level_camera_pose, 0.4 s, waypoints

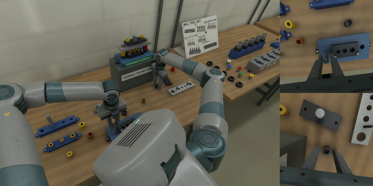R 165 846 887, 0 100 0, 52 0 -85, 47. L -98 756 482, 0 100 -1, 85 0 52, 25. Base. Camera 862, 3 72 69, 100 -5 0
R541711472500600500552500415047 L475689371500600499585500552025 B500500500

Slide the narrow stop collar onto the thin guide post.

R541711472500600500551500414000 L475689370500600500585500552025
